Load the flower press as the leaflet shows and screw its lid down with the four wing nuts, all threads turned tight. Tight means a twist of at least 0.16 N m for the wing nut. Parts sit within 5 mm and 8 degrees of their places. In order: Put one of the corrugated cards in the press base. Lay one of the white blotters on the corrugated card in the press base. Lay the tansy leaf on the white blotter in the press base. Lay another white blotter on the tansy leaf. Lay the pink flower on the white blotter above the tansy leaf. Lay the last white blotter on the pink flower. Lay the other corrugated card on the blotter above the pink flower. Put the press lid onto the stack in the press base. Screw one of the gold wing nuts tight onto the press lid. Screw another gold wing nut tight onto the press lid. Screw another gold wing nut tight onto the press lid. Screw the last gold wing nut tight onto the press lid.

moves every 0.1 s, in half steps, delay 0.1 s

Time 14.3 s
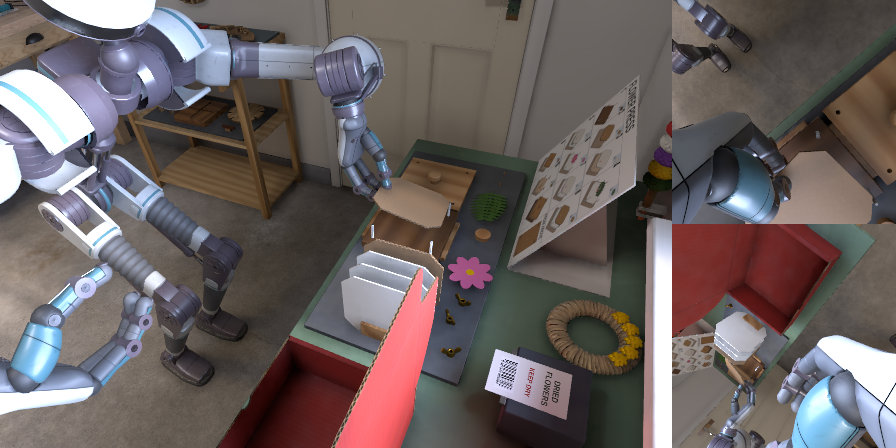C542 R428594336544479587524596511046t521525653i530591655m506591654e294602333 L517646447564557448551418473000t527430644i531414656m505416655e502630566

hold
hold
hold
L499500496506500500500
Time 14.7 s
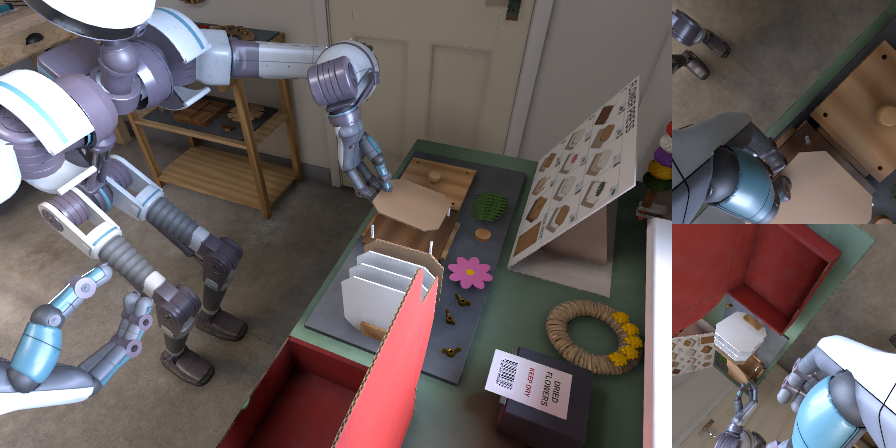C542 R428594336544479587524596511046t521525653i530591655m506591654e294602333 L517648449565554446543416468000t527430644i531414656m505416655e501631569

L498498494512500498500
L498498488518500497500e515480460
L498500490520500497500e517464459
L499512492515500499500e513460478
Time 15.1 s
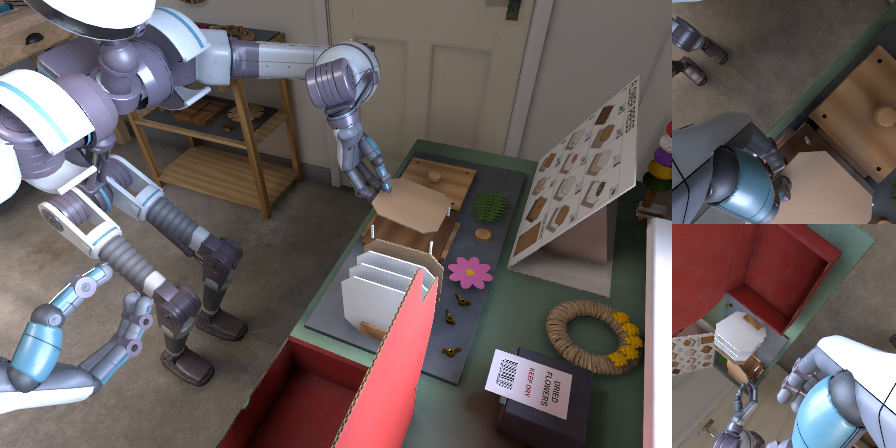C542 R428594336544479587524596511046t521525653i530591655m506591654e294602333 L517648448565557450542418462000t527430644i531414656m505416655e503629565

L501524497e504480499
L503530501
L501532502
L500530500
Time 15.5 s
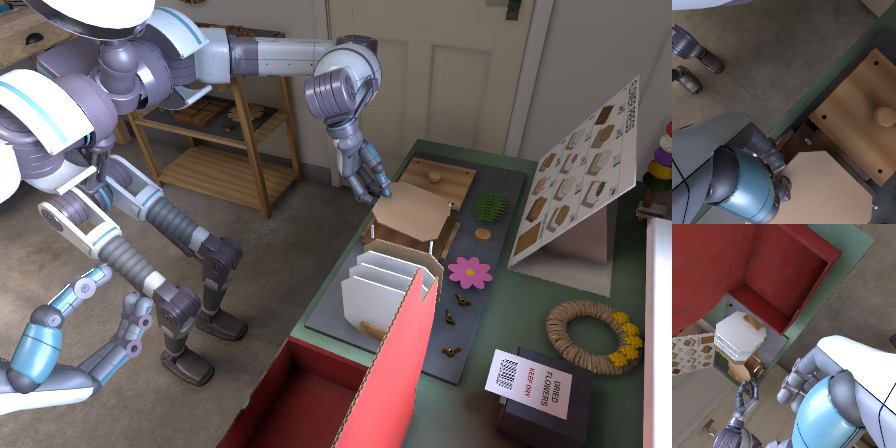C542 R428594336544479587524596511046t521525653i530591655m506591654e294602333 L517652447566560454542420457000t527430644i531414656m505417655e504624562

L500526500
L500524500
L501520502
L500512500
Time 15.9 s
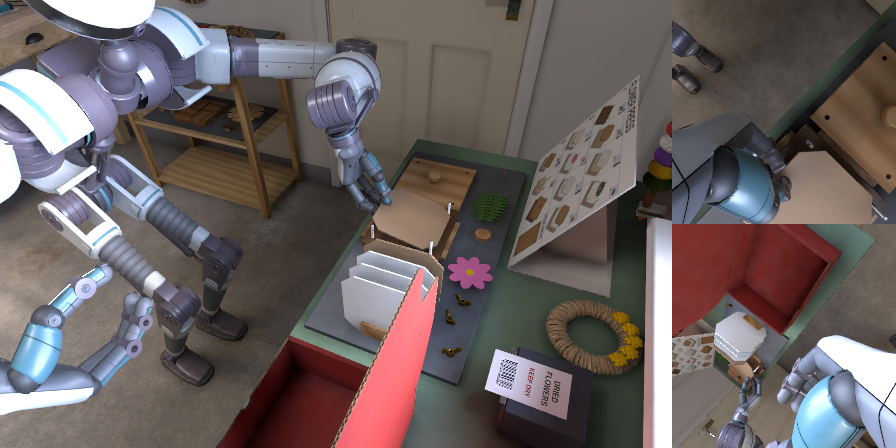C542 R428594335544479587524596511046t521525653i530591655m506591654e294602333 L517658447566560454542420457000t527430644i531414656m505417655e503627563

L500504500
hold
hold
R519504510506498500500 Lt501495497i500504499m500503499
R541510523516498498500 L502500499501500502500t501500500i500501500m500501500
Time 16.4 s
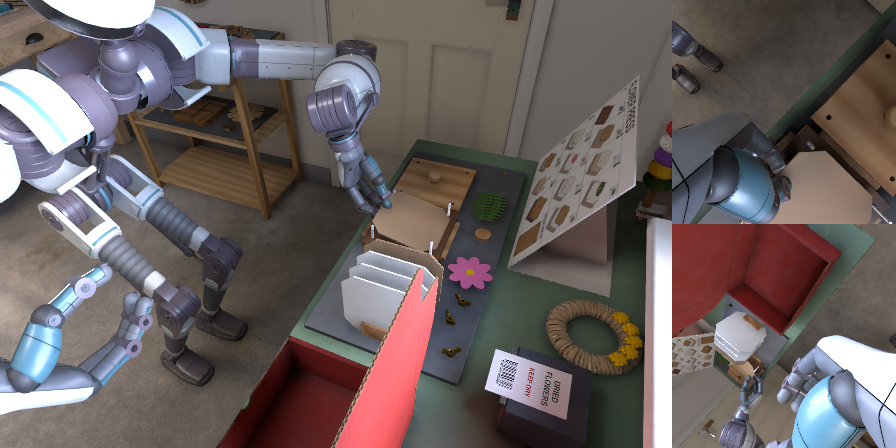C542 R428594336544479587524596511046t521525653i530591655m506591654e294602333 L517660447565560454542420457000t527430644i531414656m505417655e503628563

R576518541529496497500 L502502499501500504500t500501500i500499500m500499500
R599522556540496498500 L504502499502500506500
R616522567547498499500e585554476 L502500499502500506500t499501500i500499500m500499500
R622520571548502503500e585552480 L502500499505500507500t499501500m500499500
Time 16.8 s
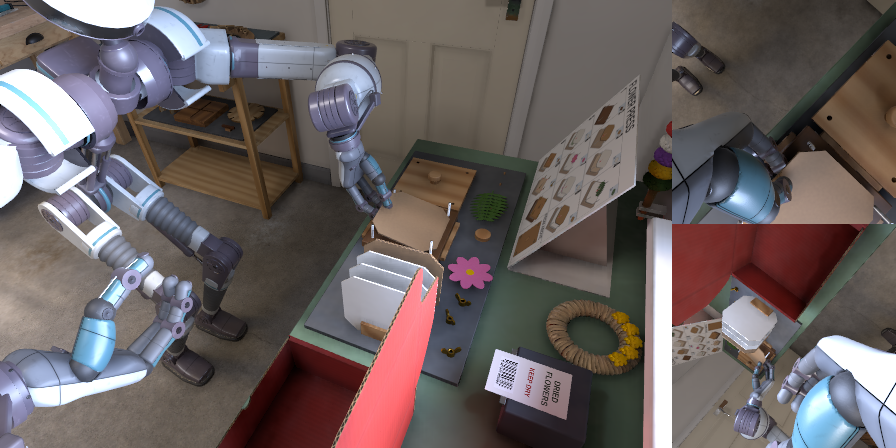C542 R441596343542463583525593528046t521525653i530591655m506591654e304609329 L517660447564561454544421456000t528431644i531412656m505415656e503628563

R622512573549504505500e584550485 L500500500507500512500t499507501i500496499m500495499
R622508573549506509500e588556490 L502502499510500522500t497526506i499495498m500492499
R622500571550508513500e588556494 L506502498513500527500t495539508i499493498m500490499e508474477
R623496570549510516500e587556499 L504504499513500527500t496534507m500492500e510462481
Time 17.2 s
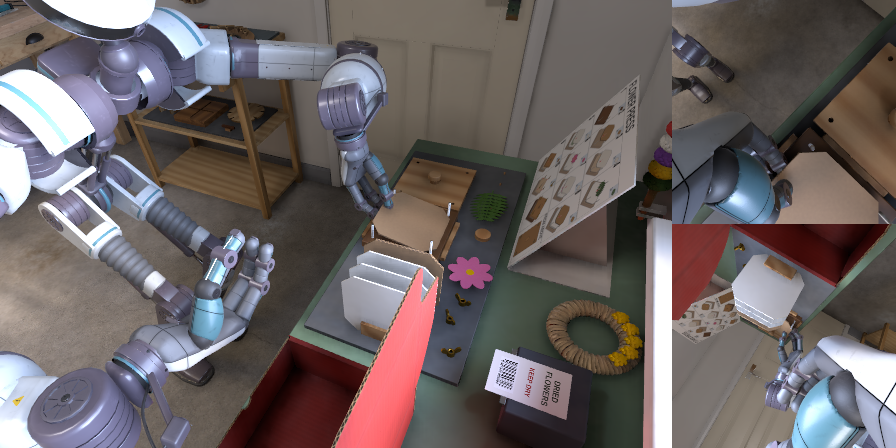C542 R465598356544439566523579557046t521525653i530591655m506591654e322620326 L517660448558569457550428453009t526439646i531409655m505411655e504627560

R623488569550512517500e587550503 L491502505509498518500t497521503
R622478567548514520500 L473498513505500509500t499509501m501500500e501484504
R621468563550516524500 L459482520i500500501e502464516
R622464560549518526500 L454462526499498503500i500501501m500503500e501452525
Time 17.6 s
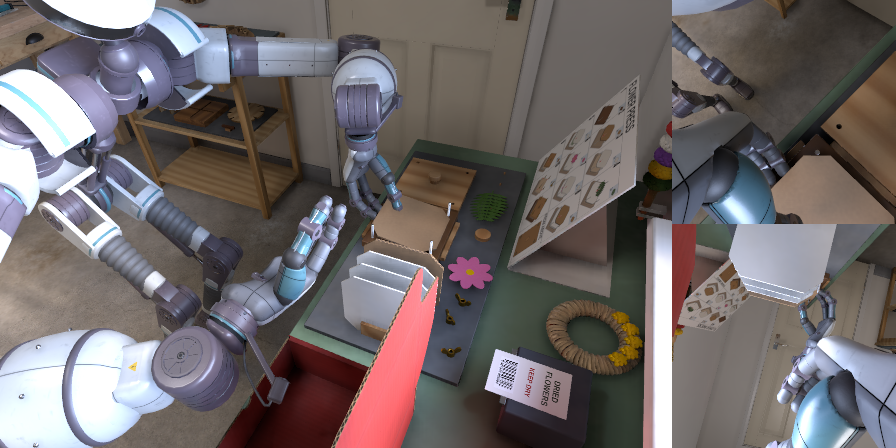C542 R491595369556427540519558579046t521525653i530591655m506591654e340630326 L515661448549579463560439448049t522473653i530404654m505403655e505622558

R620458555550520530500 L462444530492482507500t500501500i500502500m500503500e498460533
R620454550549520533500 L478442532488468513500i500503500m500503500
R613450544548522535500 L501454530483456517500i500503500m500503500
R608448540546524536500 L518470525479448519500t500501500i500503500
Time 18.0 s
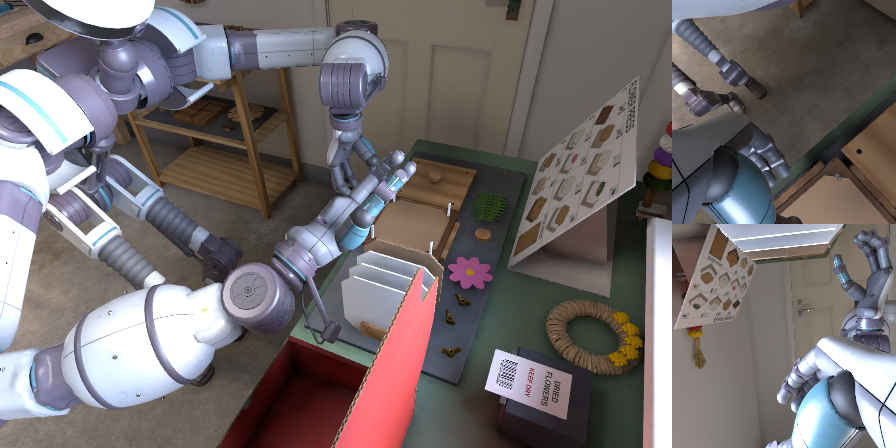C542 R516587378572431507521532592046t521525653i530591655m506591654e360636329 L507652454550579464567439458048t522474653i530405655m506407655e505615564

R596448534544526537500 L528480522477444519500i500503500
R587450526543526539500 L529482521477446519500
R576454518541528540500 L529482521477448519500
R563458512537530541500e583434520 L528482522477446519500
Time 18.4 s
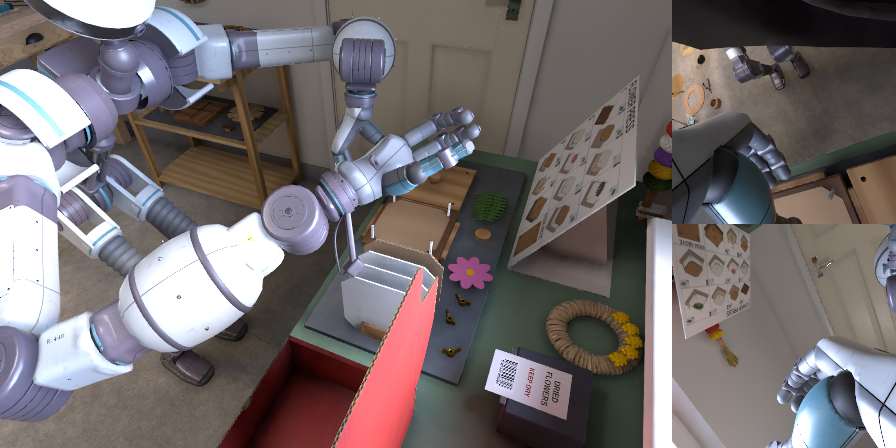C542 R537579384586454477531510595046t521525653i530591655m506591654e380631334 L512647459551581471584446495046t522475653i530409655m506409655e502616574

R548468507534532545500e577432522 L528482522477446519500
R535474502532532545500e568422521 L528480522477446519500
R518482495531534546500e560422522 L529480521477446519500
R505488490527534548500e551418521 L529482521477446519500
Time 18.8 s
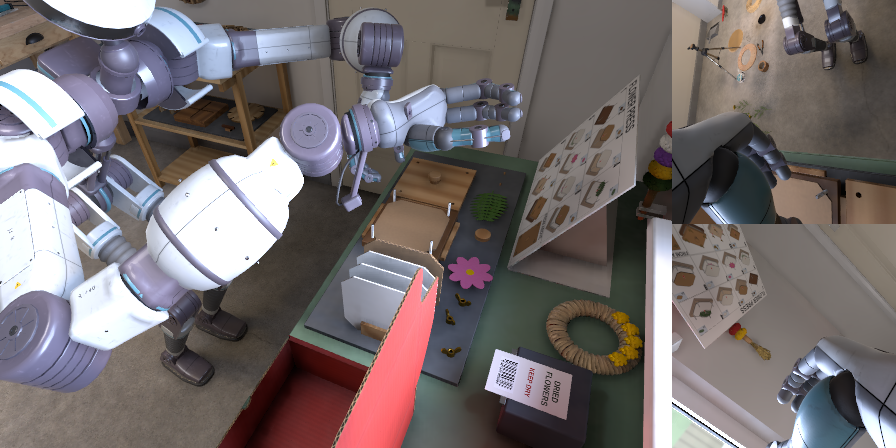C542 R548574385587488451549499587046t521525653i530591655m506591654e396619338 L517643464549584478585460535046t522475653i530409655m506409655e498618584

R489498483525534548500e542420520 L531482520477448518500
R479502478523532549500 L533486519477448519500
R465512475522532552500 L538486515479446519500
R454520475521528554500 L543492511479446519500
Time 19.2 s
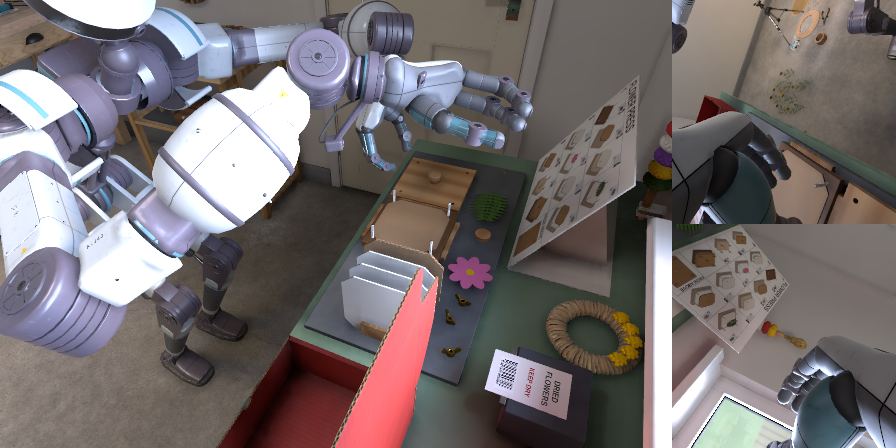C542 R546576382571524434567505574046t521525653i530591655m506591654e405604342 L523640468545588483569478569046t522475653i530409655m506409655e493619594

R444530472522524556500 L552498506479446519500
R437536471523520555500 L558502501479446519500
R432546473526514556500 L564508495479446519500
R428556474528506556500 L569512491479446519500
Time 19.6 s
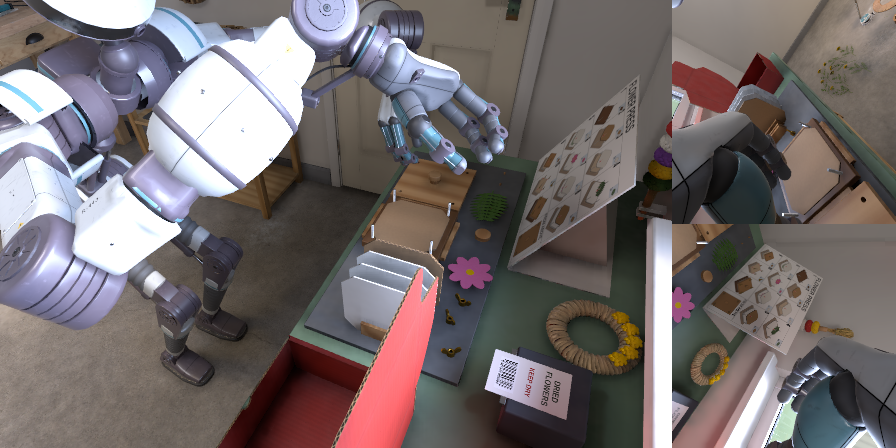C542 R535583377545556430573521564046t521525653i530591655m506591654e408594345 L533639470538592486539498592046t522475653i530409655m506409655e490620599

R431566475533496552500e488506492 L572516487481446518500
R434574478539488547500e482524486 L576516486481446518500
R441578480545482538500e473548480 L576514486481446518500
R446586482550478530500e470568477 L576518486482446520500
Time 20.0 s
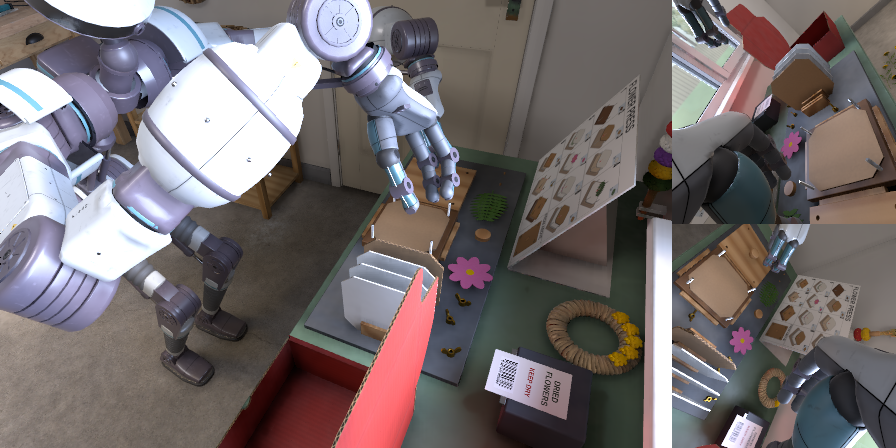C542 R519596373522581445562532572046t521525653i530591655m506591654e405595343 L547641468530595487501514599046t522475653i530409655m506409655e490622599

R457586484554476518500e463580476 L578518485481446518500
R464584484556476506500 L576520486481446518500
R469578482558478495500 L572520487483446517500
R472572478557482487500 L567524489485452517500e510514475
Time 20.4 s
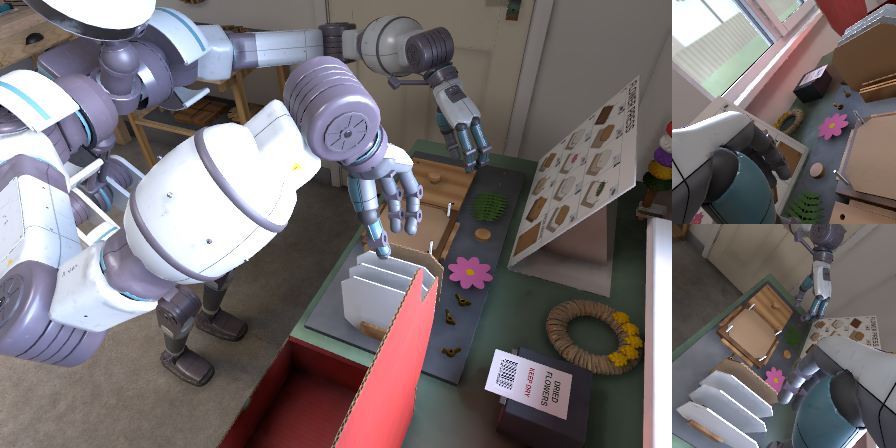C542 R510613373516597480545511589046t521525653i530591655m506591654e398610338 L562645465521596484462524590046t522475653i530409655m506409655e492626595

R477564473556488478500 L546536491489468511500e504514483
R481556469550494474500 L522544496495484504500
R487542471538500477500 L504534499499494498500
R491526478525504482500 L500514500
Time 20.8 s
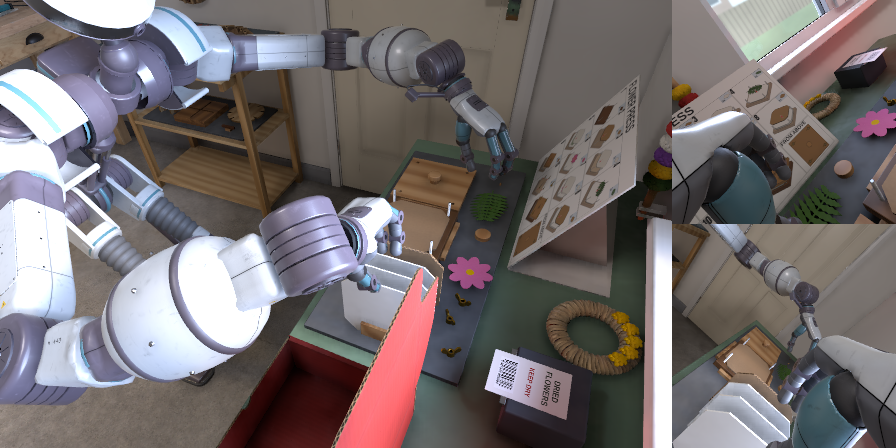C542 R505625370528594519535472589046t521525653i530591655m506591654e385630335 L572651463516597480440526576046t522475653i530409655m506409655e493629591

R495510487513504491500
hold
hold
R502502499
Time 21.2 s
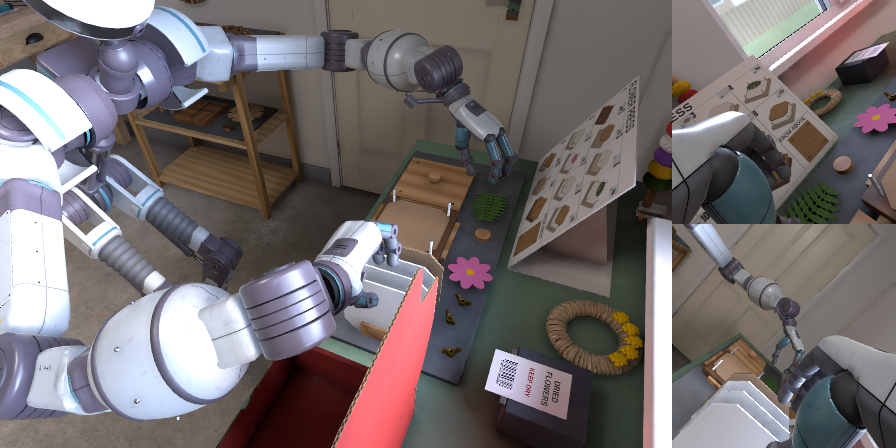C542 R504628367536589529533458585046t521525653i530591655m506591654e380637335 L572652464518596480439527575046t522475653i530409655m506409655e492630592

hold
L499500498
hold
L499500498
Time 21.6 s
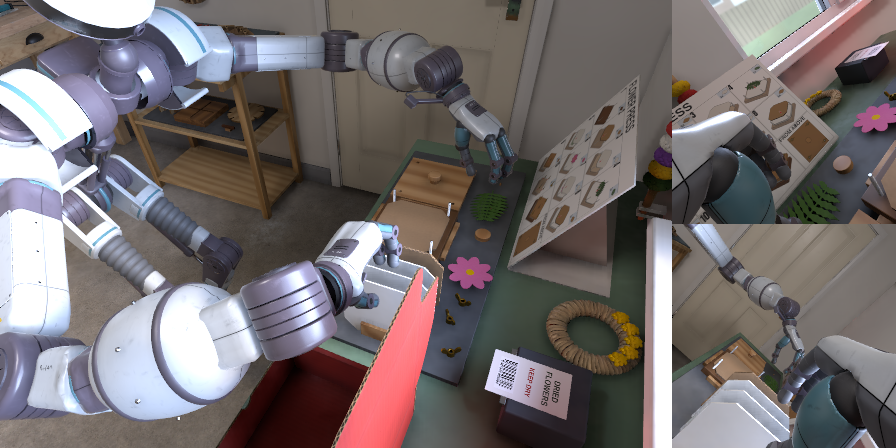C542 R504628367536589529533459585046t521525653i530591655m506591654e380637335 L572653463518596480439526575046t522475653i530409655m506409655e492630591

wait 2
Rt499514500
Rt499517499
Rt500517499
Rt502518498
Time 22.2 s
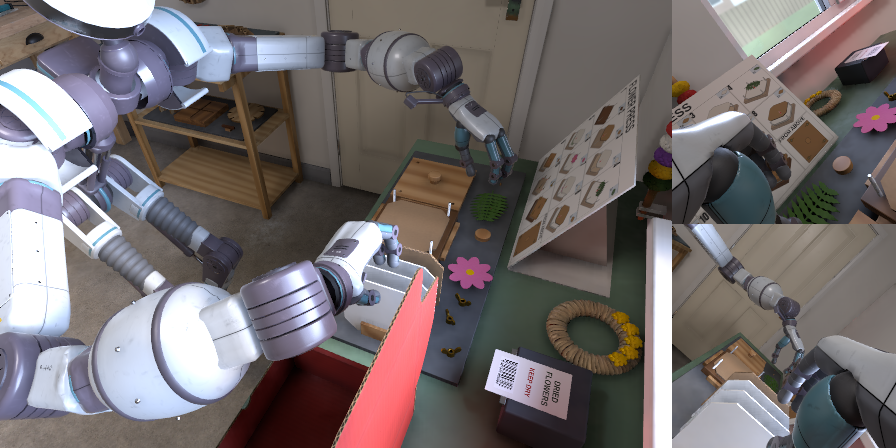C542 R504628367536589529533459585036t520534653i530591655m506591654e380637335 L572653463518596480439526575046t522475653i530409655m506409655e492630591

Rt503517497
Rt503516497
hold
hold
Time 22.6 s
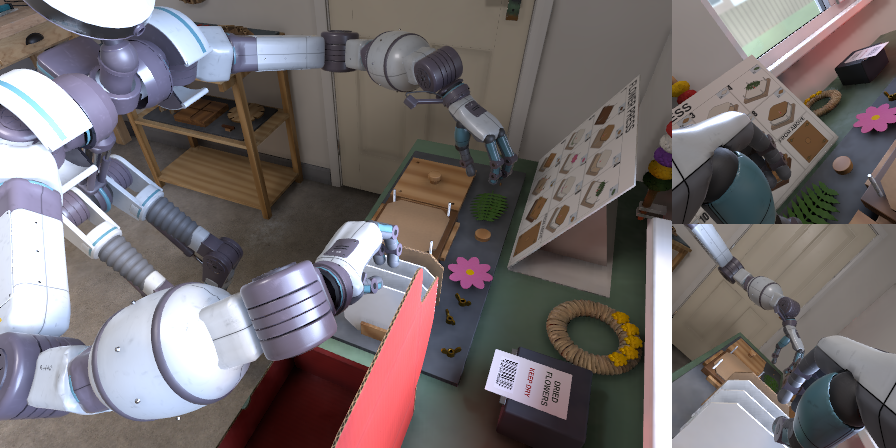C542 R504628367536589529533459585016t523554650i530591655m506591654e380637335 L572653463518596480439526575046t522475653i530409655m506409655e492630591

hold
hold
R500522504500498500500
R500544506501496502500
R500558506
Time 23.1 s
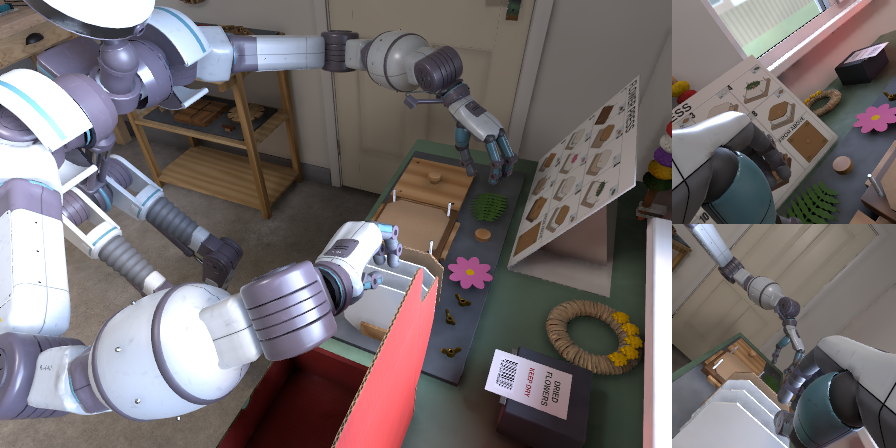C542 R504629367536589529533459585012t524559649i530591655m506591654e380638335 L572653463518596480439526575046t522475653i530409655m506409655e492630591

R501552504501498502500e490518502
R499546503
R498536501
R498522501
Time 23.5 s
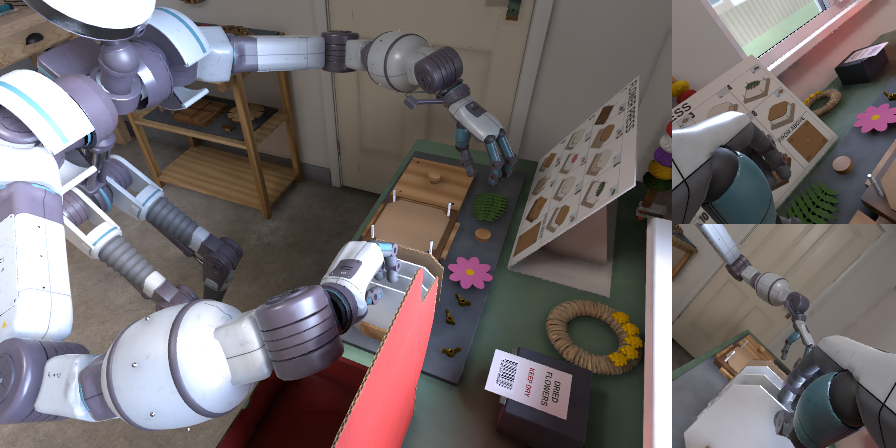C542 R505640368534589530532459585012t524559649i530591655m506591654e378642336 L572653463518596480439526575046t522475653i530409655m506409655e493630591

R500508500
hold
hold
Rt503513493i501495501m500495501
hold
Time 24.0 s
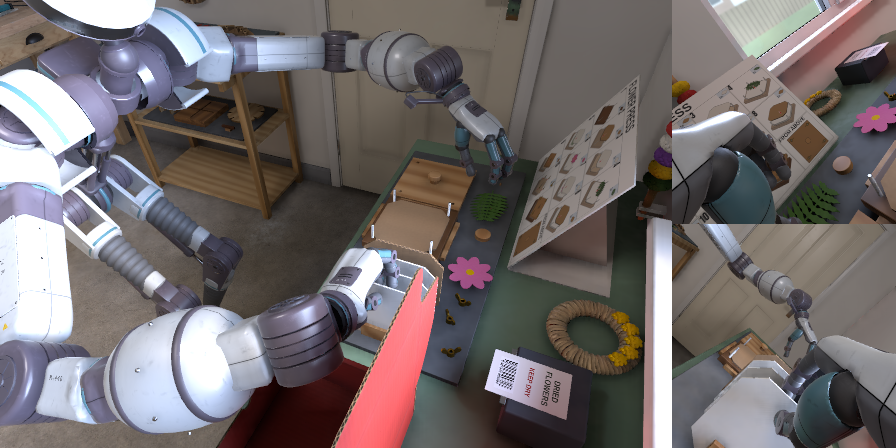C542 R504643368534589530532459585011t524559649i530591655m506591654e378643336 L572653463518596480439526575046t522475653i530409655m506409655e493630591

Ri500495501m500494501
Rt501506496i500493499m500493499
Rt501508495i499492499m500493499
Rt502510493i499492499m500492499
Rt502512493i499492499
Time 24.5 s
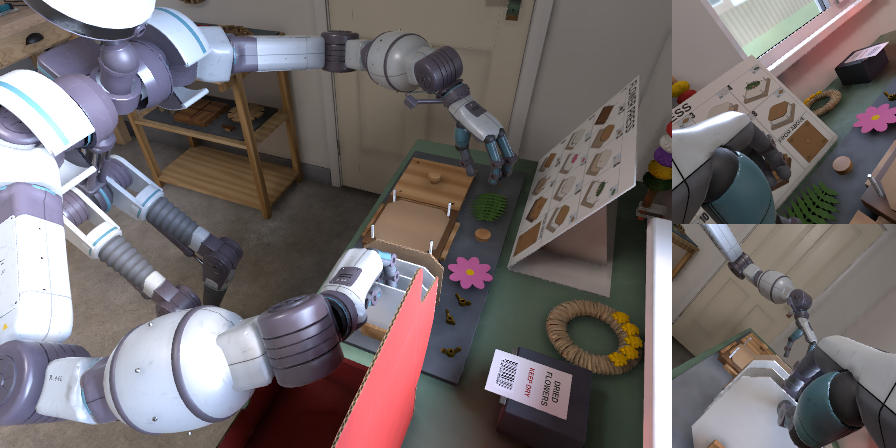C542 R504643368534589530532459585000t526570644i530585656m506584656e378643336 L572653463518596480439526575046t522475653i530409655m506409655e493630591

Rt502513492i500491498m500494498
Rt502511494
Rt501510495
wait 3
R500480500
R502458499
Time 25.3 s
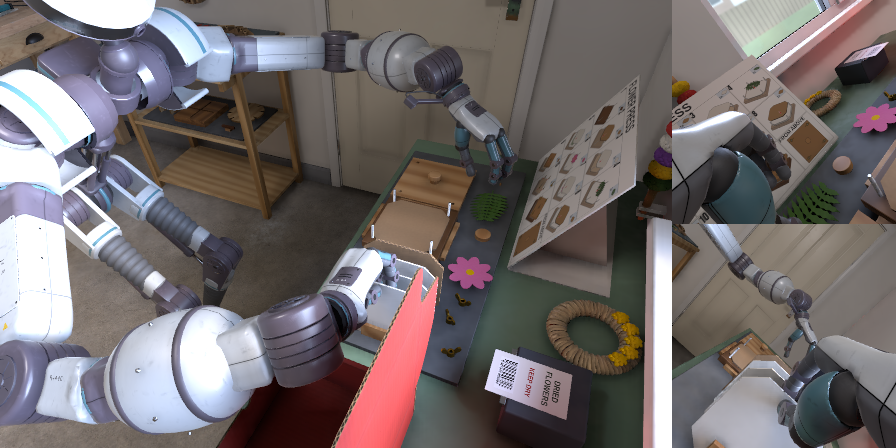C542 R504643368534589530532459585000t526570644i530584656m506584656e378643336 L572653463518596480439526575046t522475653i530409655m506409655e493630591

R502436499
R500424500e515464494
R502402499e521450494
R502382499e530440495
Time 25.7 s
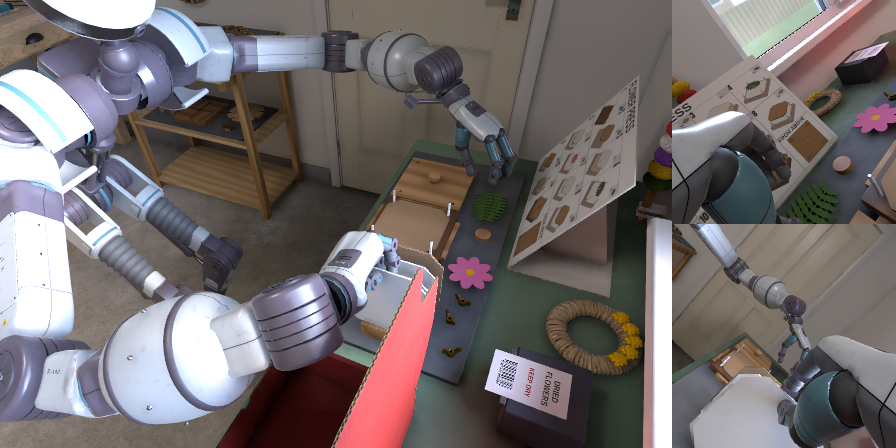C542 R505632368534589530532459585000t526571644i530585656m506584655e381639336 L572653463518596480439526575046t522475653i530409655m506409655e493630591

R503366503e538434498
R501366513495496498500e543428501
R499388543480484493500e550430508
R497422576468470489500e553440516
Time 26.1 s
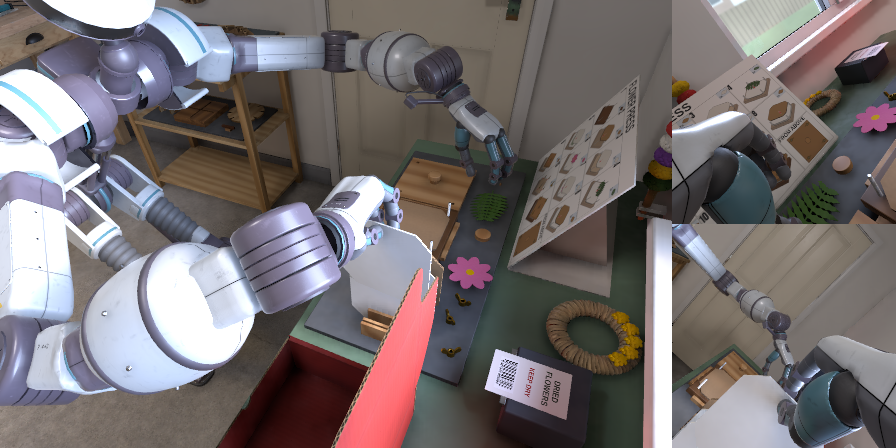C542 R505606369534589529531460586000t526571644i530585656m506583655e388626335 L572653463518596480439526575046t522475653i530409655m506409655e492630591

R498460600458462486500e553452520
R497486604456460485500e549462522
R495498603453460484500
R493500604455460483500
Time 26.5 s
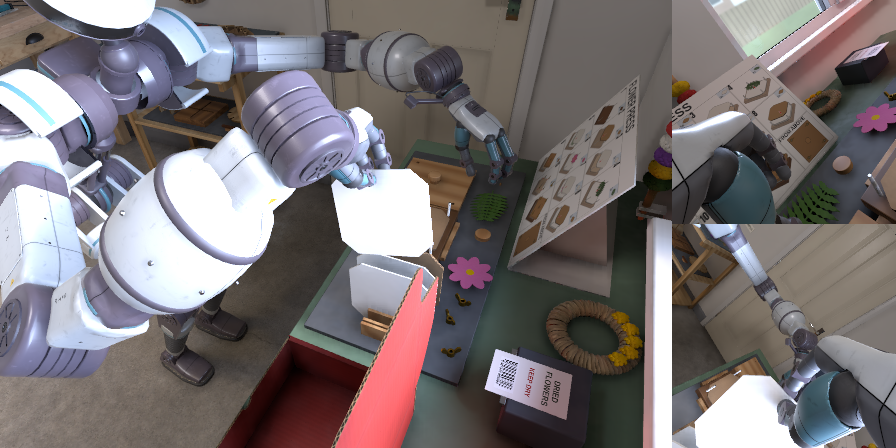C542 R504596386538592514506483598000t526571644i530585656m506583655e398615339 L572653463518596480439526575046t522475653i530409655m506409655e492630591

R493500604456460485500
R495506603456460485500
R498518600454460486500e549466533
R501532596454460486500e547472533
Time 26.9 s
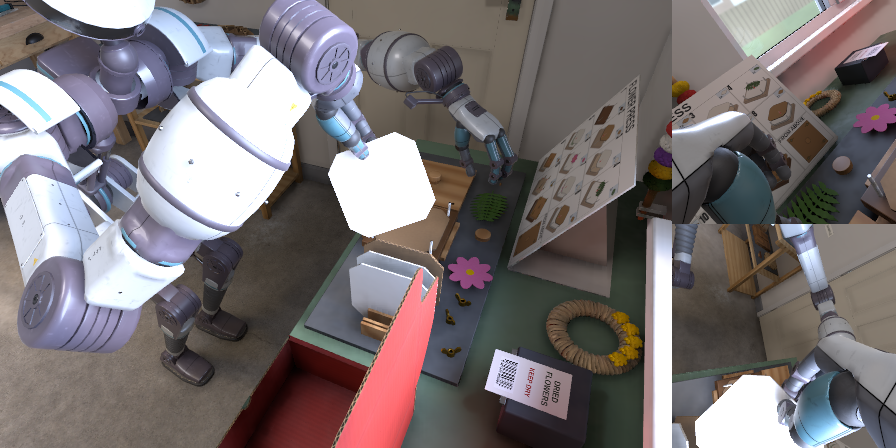C542 R503597405547588496479515596000t526571644i530585656m506583655e408609345 L572653463518596480439526575046t522475653i530409655m506409655e492630591

R503548591456460485500e545484534
R508564589456458485500e543498535
R513586583456458485500e541508535
R518602579456460485500e543516539
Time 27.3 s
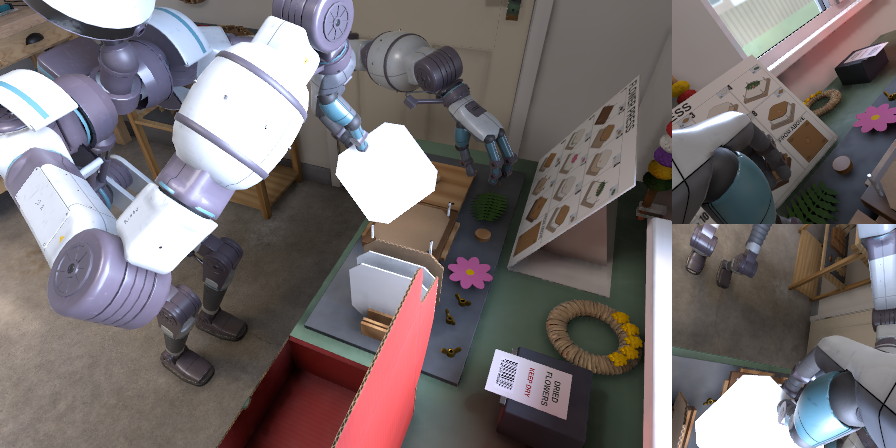C542 R504606423560579484457548577000t526571644i530585656m506583655e417606351 L572653463518596480439526575046t522475653i530409655m506409655e493630591

R522616573456462485500e537526535
R524622568458462486500e535530536
R524624562460464485500e533532536
R522618556463468486500e531532535
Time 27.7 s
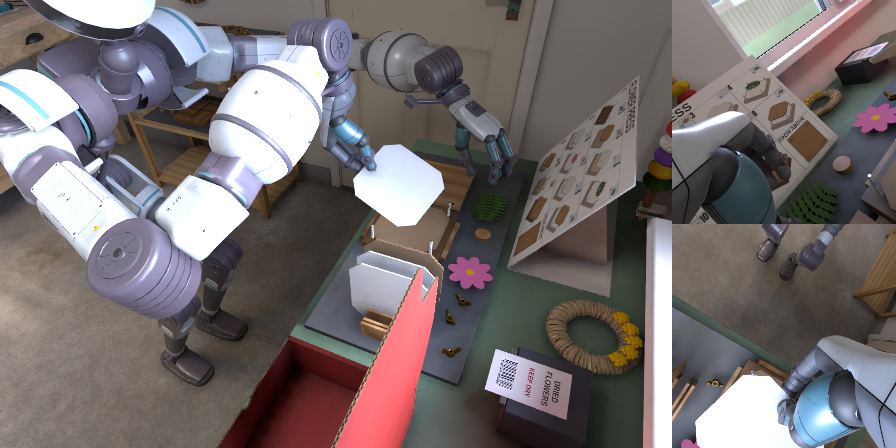C542 R509628438572566480447572544000t526571644i530585656m506583655e425610359 L572653463518596480439526575046t522475653i530409655m506409655e493630591

R517594545470474490500e524524529
R511564530481482495500
R505530513490490497500
hold
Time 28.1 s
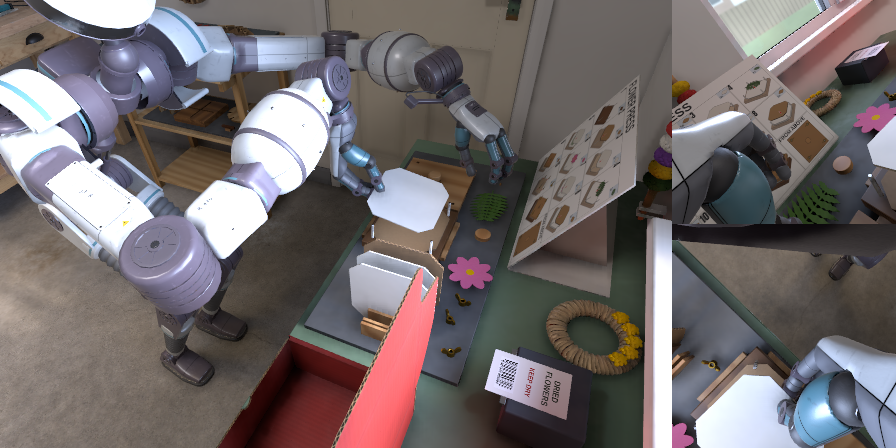C542 R514647448581556481447583517000t526571644i530585656m506583655e430615365 L572653463518596480439526575046t522475653i530409655m506409655e492630591

hold
hold
hold
R507504497495502504500
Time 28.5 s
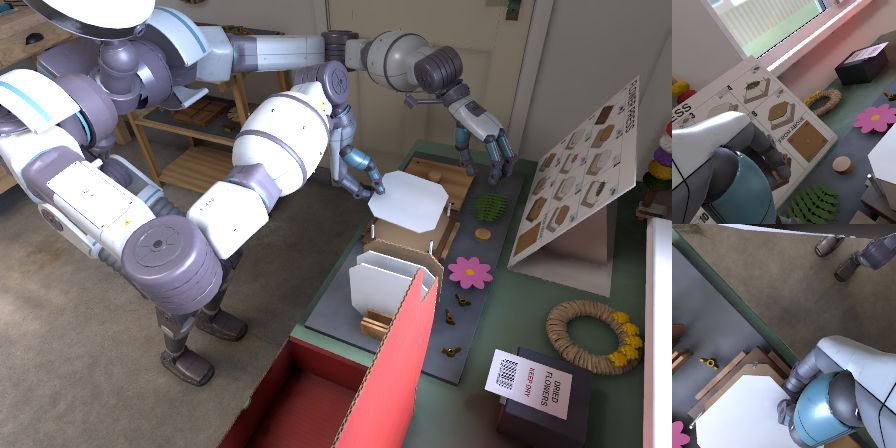C542 R514648448581555482447583515000t526571644i530585656m506583655e431615365 L572653463518596480439526575046t522475653i530409655m506409655e492630591

R513510495490502508500
R514518497489502511500
R509524496490502508500
R506528498
